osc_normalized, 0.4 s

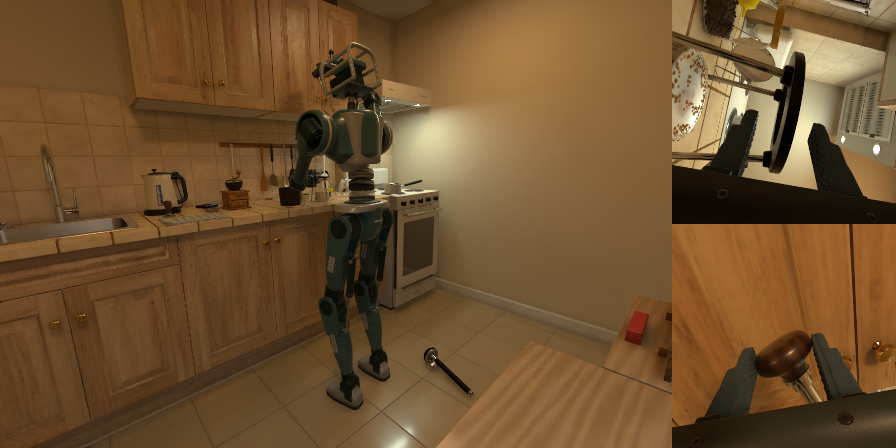R 554 -319 1701, 97 -22 -8, -22 -97 -1, 49. L 544 -279 1068, 32 -95 1, 0 1 100, 46. Base. Camera -859 1092 1152, 66 -72 -20, -74 -67 -3

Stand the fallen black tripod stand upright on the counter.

[0.000, 0.000, 0.000, 0.000, 0.000, 0.000, 0.29, -0.011, 0.028, 0.016, 0.000, 0.000, 0.000, 0.16, 0.000, 0.000, 0.000]
